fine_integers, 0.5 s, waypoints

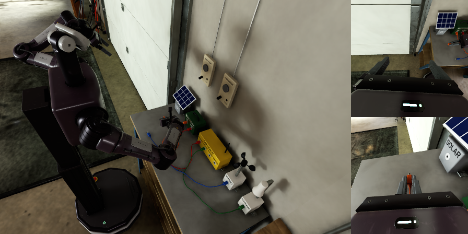R 509 96 882, 7 82 -57, 100 -8 0, 13. L 272 503 1232, 63 -3 -77, -10 -99 -4, 110. Base. Camera 99 -764 1909, 34 60 -73, 90 -43 7
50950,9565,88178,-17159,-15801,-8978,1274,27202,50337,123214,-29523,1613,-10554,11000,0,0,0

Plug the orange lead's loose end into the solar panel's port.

52059,11602,90123,-20332,-12961,-10696,0,27220,50379,123192,-29518,1616,-10528,11000,9,3,2
